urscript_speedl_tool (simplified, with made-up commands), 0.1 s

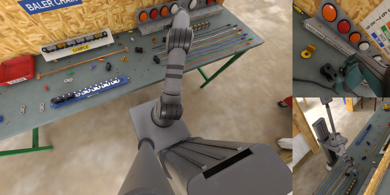R 175 528 718, 0 100 -1, -2 1 100, 19, tips 13 17 90, 14 62 92, 6 36 63. Base. Camera 579, 0 93 36, 100 0 0

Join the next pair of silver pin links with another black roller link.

speedl(in_tool([-0.001, 0.000, 0.007, 0.00, 0.00, 0.00]), a=5)
rq_move(193)
set_thumb([0.000, 0.000, 0.000])
set_index([0.000, 0.000, 0.000])
set_middle([0.000, 0.000, 0.000])
set_base([0.000, 0.000, 0.00])
